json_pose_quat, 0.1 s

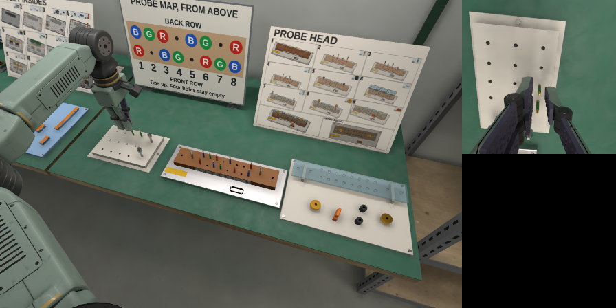R 733 355 72, 0 0 -100, 100 9 0, 15. Base. Camera 280 -122 621, 60 20 -77, 30 -95 -1
{"arm": {"position": [0.733, 0.355, 0.072], "rotation": [0.000, -0.675, -0.738, 0.002], "gripper": 0.015}, "base": [0.000, 0.000, 0.000]}

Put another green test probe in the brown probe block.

{"arm": {"position": [0.733, 0.355, 0.069], "rotation": [0.000, -0.675, -0.738, 0.001]}}
